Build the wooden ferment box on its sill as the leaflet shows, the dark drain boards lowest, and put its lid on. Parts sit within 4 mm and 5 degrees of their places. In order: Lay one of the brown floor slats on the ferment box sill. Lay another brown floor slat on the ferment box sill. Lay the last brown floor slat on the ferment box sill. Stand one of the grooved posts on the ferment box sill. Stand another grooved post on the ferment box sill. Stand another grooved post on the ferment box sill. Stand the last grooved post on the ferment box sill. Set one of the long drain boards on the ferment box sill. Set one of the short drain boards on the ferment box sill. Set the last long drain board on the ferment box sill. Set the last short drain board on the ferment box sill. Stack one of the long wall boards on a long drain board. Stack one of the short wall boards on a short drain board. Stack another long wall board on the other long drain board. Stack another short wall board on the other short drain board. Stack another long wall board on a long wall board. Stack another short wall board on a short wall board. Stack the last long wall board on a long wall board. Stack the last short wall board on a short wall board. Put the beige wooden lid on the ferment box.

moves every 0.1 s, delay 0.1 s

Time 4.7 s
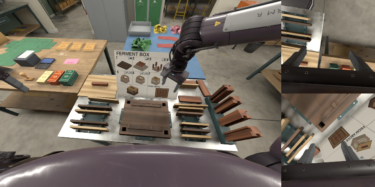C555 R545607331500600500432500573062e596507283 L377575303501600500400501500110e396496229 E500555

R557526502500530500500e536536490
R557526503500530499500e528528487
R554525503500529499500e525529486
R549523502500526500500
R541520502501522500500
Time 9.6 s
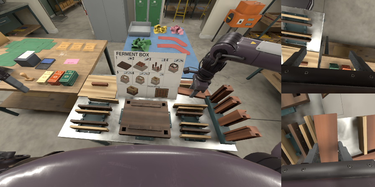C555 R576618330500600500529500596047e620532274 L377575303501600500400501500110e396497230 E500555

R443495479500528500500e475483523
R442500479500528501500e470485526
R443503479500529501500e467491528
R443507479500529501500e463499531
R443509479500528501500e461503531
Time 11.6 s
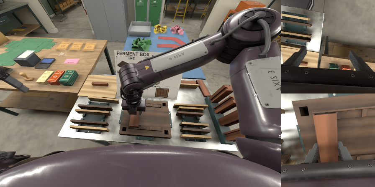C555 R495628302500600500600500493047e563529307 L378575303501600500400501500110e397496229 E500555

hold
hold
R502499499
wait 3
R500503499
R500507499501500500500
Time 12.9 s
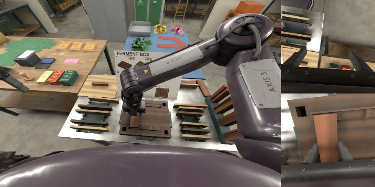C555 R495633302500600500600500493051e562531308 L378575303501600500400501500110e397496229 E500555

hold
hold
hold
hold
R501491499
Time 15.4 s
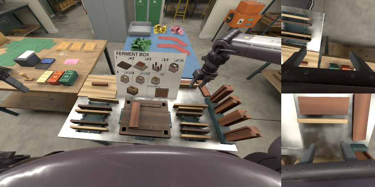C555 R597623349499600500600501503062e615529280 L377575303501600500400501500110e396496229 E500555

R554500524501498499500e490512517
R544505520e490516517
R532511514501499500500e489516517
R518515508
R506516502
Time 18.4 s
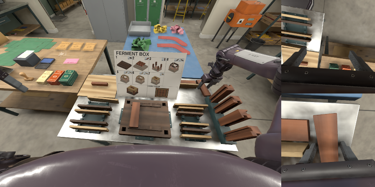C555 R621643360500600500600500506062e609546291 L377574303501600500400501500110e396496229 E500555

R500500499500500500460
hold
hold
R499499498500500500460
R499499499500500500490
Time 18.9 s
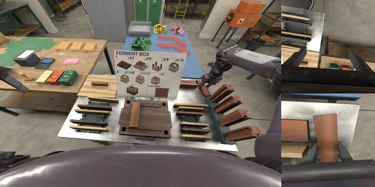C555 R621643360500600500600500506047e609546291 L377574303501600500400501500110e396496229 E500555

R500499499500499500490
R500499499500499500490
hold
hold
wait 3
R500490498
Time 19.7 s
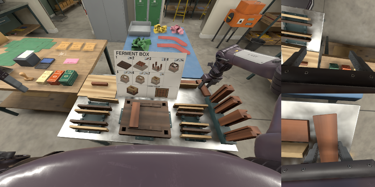C555 R621643360500600500600500507047e609546291 L377574303501600500400501500110e396496229 E500555

R500479498
R500462499
R500447498
R499439498
R499436498
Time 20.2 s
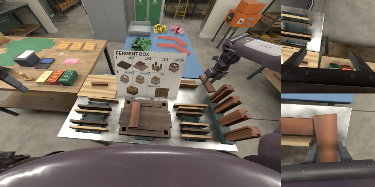C555 R621628360500600500600500507047e610539288 L377574303501600500400501500110e396496229 E500555

R496436497e488469502
R491441494e486463498
R479455488500501500500e493466490
R468473481500502500500e503476483
R457492475499502500500e510488481
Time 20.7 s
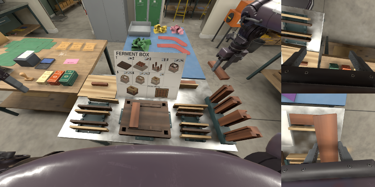C555 R616596358500600500600500506047e608521284 L377575303501600500400501500110e396496229 E500555

R448507471499502500500e514499483
R444513470500502500500e513504487
R444514470500502501500e508505492
R444514470500502501500e503504498
R443515469e499503504
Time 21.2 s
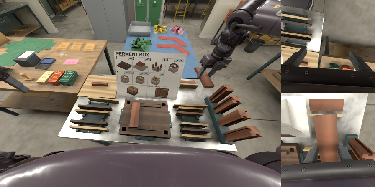C555 R588599343501600500600499502047e614519275 L377575303501600500400501500110e396496229 E500555

R444515469500502501500e495502509
R444515470500502501500
R444515470500502501500
R444515470
R444514470500502501500e475497524
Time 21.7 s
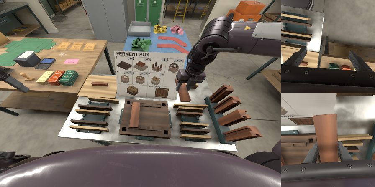C555 R557607326501600500600499498047e612520280 L377575303501600500400501500110e396497229 E500555

R443515470
R444515470500502501500
R445514470499502501500
R450513472499502501500
R458513477e459503520
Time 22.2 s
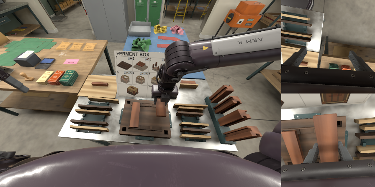C555 R526616310500600500600500495047e594520295 L377575303501600500400501500110e396496229 E500555

R469516482500501500500
R479520487
R489521493
R497518498
R501510499
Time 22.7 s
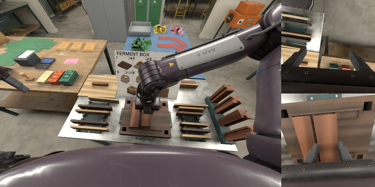C555 R510626301501600499600499493047e577524303 L378575303501600500400501500110e397496229 E500555

hold
hold
hold
hold
hold
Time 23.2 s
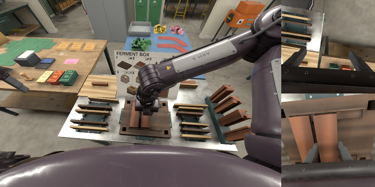C555 R510628301500600499600500493047e576526304 L378575303501600500400501500110e396496229 E500555

hold
hold
hold
R502500499
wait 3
R501503499501501501500
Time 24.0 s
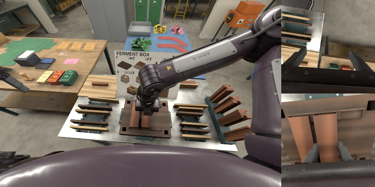C555 R511628301500600499600500493047e577526304 L378575303501600500400501500110e396496229 E500555

R501507500
R501509499
R501510499500500500510
R501507499500500500505
hold
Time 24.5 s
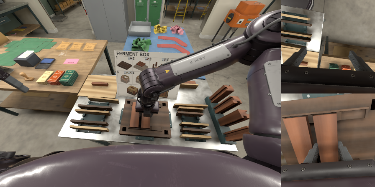C555 R511633301500600500600500493047e576529305 L378575303501600500400501500110e396496229 E500555

hold
hold
hold
hold
hold
R501491499
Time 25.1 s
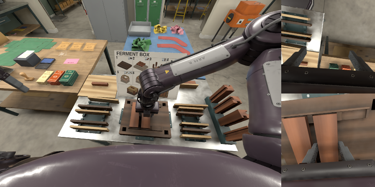C555 R511633301500600500600500492052e576529305 L378575303501600500400501500110e396496229 E500555

R502482500501501500500
R510476501500504500500
R522475504500508500500
R539485509500514500500e539492482
R553496512500520500460e549500477
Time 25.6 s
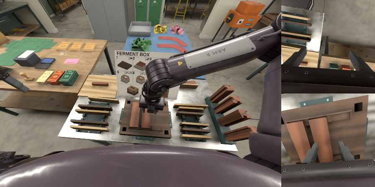C555 R517623303500600501599501483052e584524301 L378575303501600500400501500110e397496229 E500555

R560501514500523500460e553508473
R562503516500524500460e550510469
R561503519500524500500e543511467
R559503524500525500460e535512469
R556503530500526500465e523512477
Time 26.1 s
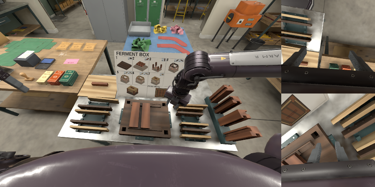C555 R550624313499600501581501442028e611528285 L377575303501600500400501500110e396496230 E500555

R553503536500526499500e513509487
R547503543500526499500e504507498
R541503548500526499500e494502509
R535502553500526499500
R530502556500525500500
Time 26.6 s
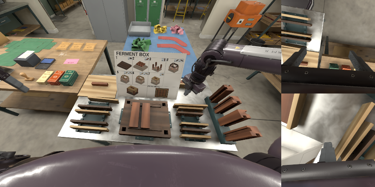C555 R576626337500600500542500409000e617532279 L377575303501600500400501500110e396496230 E500555

R526502558501524500500
R523502558501523499500
R519502551501520499500
R515502542501517500500
R508505526501510500500
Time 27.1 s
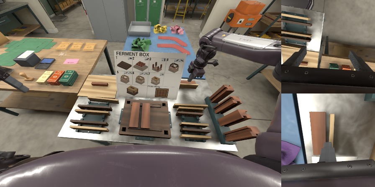C555 R591627366500600499500499400000e603536294 L377575303501600500400501500110e396496229 E500555

R502508511501504499500
R500506503
R500501500
hold
hold
hold
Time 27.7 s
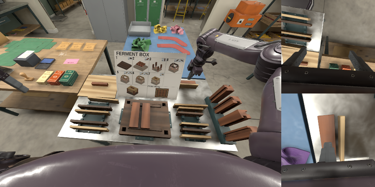C555 R592630372500600500493500400000e596540300 L377575303501600500400501500110e396496229 E500555

hold
hold
R499500498
hold
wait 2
R500507499
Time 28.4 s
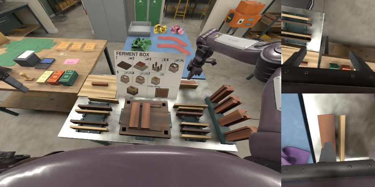C555 R592630372500600500493500400000e596540299 L377575303501600500400501500110e396496229 E500555

R500515499
R501520499
R501521499500501501500
R500516499
R500510499
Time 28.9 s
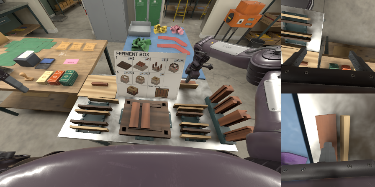C555 R592640372500600500492500400000e595545301 L377575303501600500400501500110e396496229 E500555

R500504501
R500502504
R501502506
R501502506
hold
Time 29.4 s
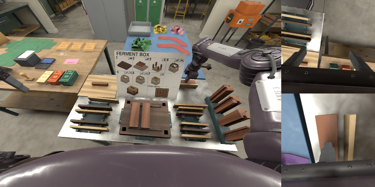C555 R592641375500600500492500400000e592547303 L377575303501600500400501500110e396496229 E500555

hold
R501498497
R501492497500500500540
R501481499500500500540e499487500
R501474499500500500540
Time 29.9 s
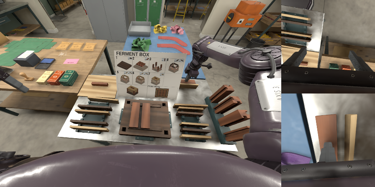C555 R592638375500600500492500400000e591547303 L377575303501600500400501500110e396496229 E500555

R500478498500500500540
R500486497500500500540
R501493498500500500530
hold
hold
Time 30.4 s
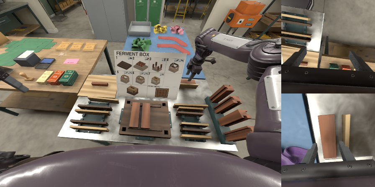C555 R592630375500600500492500400056e592540302 L377575303501600500400501500110e396496229 E500555

R500500498
hold
hold
R501499498500500500497
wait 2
R500500499
hold
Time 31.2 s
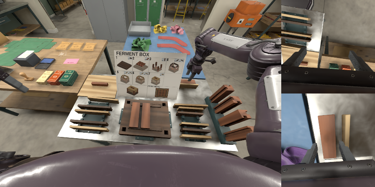C555 R592630375500600500492500400053e592540302 L377575303501600500400501500110e396496229 E500555

hold
R500500498
R500505498
R500513498
R499522498
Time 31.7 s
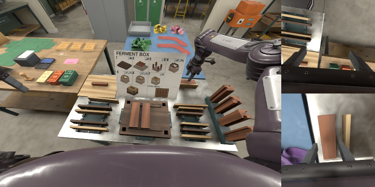C555 R592632375500600500492500400053e592541302 L377575303501600500400501500110e396496229 E500555

R499528498
R499524498
R500516498
R500507498e497511503
hold
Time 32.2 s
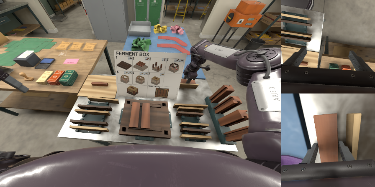C555 R591644375500600500492500400053e591548303 L377575303501600500400501500110e396496229 E500555

hold
R501499498500500500460
R501499499500500500460
R500499499500500500460
R500500498
hold
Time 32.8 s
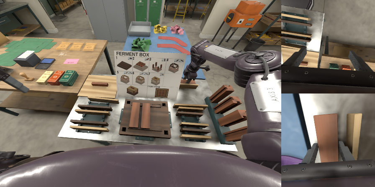C555 R591644375500600500492500400053e591550303 L377575303501600500400501500110e396497229 E500555

R500499498500500500460
R500499498500500500490
R501499498500500500490
R501499498501500500490
hold
hold
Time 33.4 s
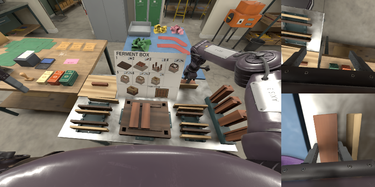C555 R591644375500600500492500400047e591550303 L377575303501600500400501500110e396496229 E500555

hold
hold
R500491498
R500481498
R500464499
R501450498
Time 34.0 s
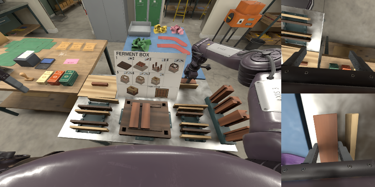C555 R591640375500600501492501400047e592547302 L377575303501600500400501500110e396496229 E500555

R500441496499499501500
R499440493499498500500
R499447482500494500500e509464485
R499457469500489500500e521461473
R499475456499486500500e529472467
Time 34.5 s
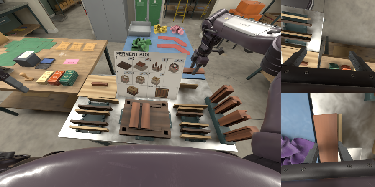C555 R591610371500600501497501400047e596530297 L377575303501600500400501500110e396496229 E500555

R498490451499483500500e532485466
R496497447500480501500e534494463
R494500442500478501500
R489502438499476500500
R482502439499474500500
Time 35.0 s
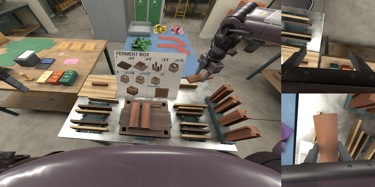C555 R589603344500600501531501405047e615522275 L377575303501600500400501500110e396496229 E500555

R472501444500472500500e516506475
R463501450500472500500e507501486
R455502457499472500500e498496500
R448502466499472500500e489489513
R443502473499474500500e479481524
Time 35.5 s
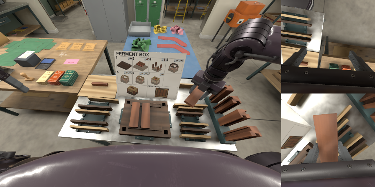C555 R572604316500600501575500434047e623524264 L377575303501600500400501500110e396497230 E500555

R440502479499476501500e471478531
R440502483499477501500e465479534
R443504486500479501500e460484535
R452508488500482501500e464491531
R463513490500486501500e470499527
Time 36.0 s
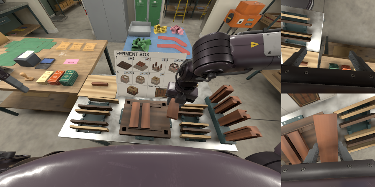C555 R541606304501600500596499474047e607513280 L377575303501600500400501500110e396496230 E500555

R473519493500490501500e477508526
R481524495500493501500e481512523
R488528496500495501500e483513520
R493530497e487514517
R497528498500499501500e490514513
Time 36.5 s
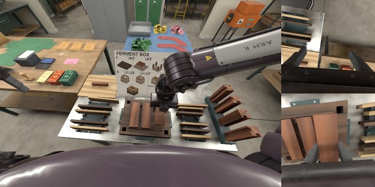C555 R527618301500600500600500492047e593517293 L377575303501600500400501500110e396496229 E500555

R499522499
R501514499
hold
R501500499
hold
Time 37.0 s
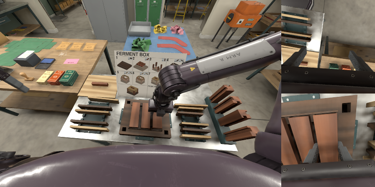C555 R526628300500600500600500493047e591522297 L377575303501600500400501500110e396496229 E500555

hold
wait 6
R502499500
hold
hold
hold
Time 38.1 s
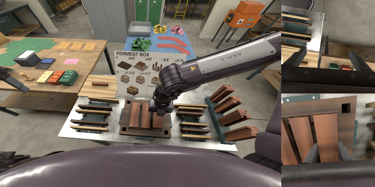C555 R526628301500600500600500493047e591522297 L377575303501600500400501500110e396496229 E500555

R500503499
R500507498501500499500
R501510498
R501511499500500500510
R501507499500500500505
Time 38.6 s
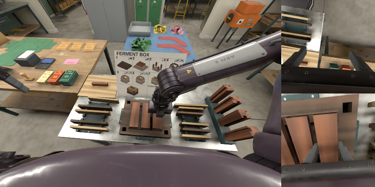C555 R526632300501600501600499493047e589524299 L377575303501600500400501500110e396496229 E500555

hold
hold
hold
hold
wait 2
R501498500 L501498499
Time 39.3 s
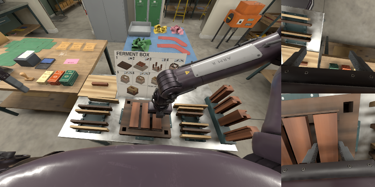C555 R526633300501600501600499493052e589525299 L377575303501600500400501500110e396496229 E500555

R501494499e501495500 L501494499e500495503
R501489499e500489500 L501488499e500489503
R501484499e500484500 L501483498e499484502
R501479499e500481500 L501479498e500480502
R501475499e501478499 L501475499e501478503
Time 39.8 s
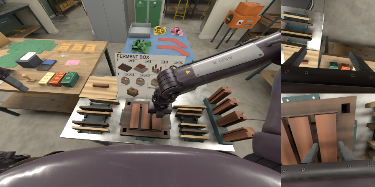C555 R526632300501600501600499493052e589526299 L377575303501600500400501500110e396497229 E500555

R501476499e501478499 L501475499e501478503
R501478499e500479499 L501477499e501479503
R501481499e500481500 L501480499e500481503
R501483499e500482501 L501482499e499482503
R501481499e500482501 L502481498e499481502
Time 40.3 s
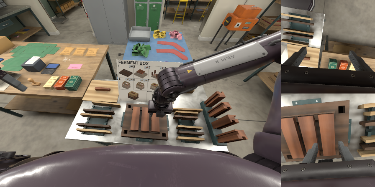C555 R526631300501600501600499493052e589525298 L377574303501600500400501500110e397497230 E500555

R501479499e500480500 L502479498e500480502
R501480499e500481500 L501479499e500480503
R501481499e500481500 L501479499e500480503
R501481499e500481501 L501480499e499481503
R501481499e500481501 L501481499e499481503
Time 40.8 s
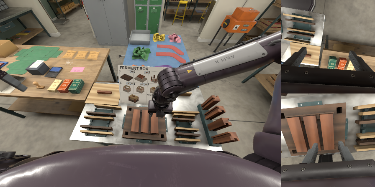C555 R526631300501600501600499493052e589525298 L377573303501600500400501500110e397497229 E500555

R500481499e500481501 L501481498e499481503
R501480499e500480500 L501479498e500480503
R501479498e500480500 L502478499e500480503
R501480498e500481500 L502480499e500480503
R501481499e500481500 L501480498e500481503
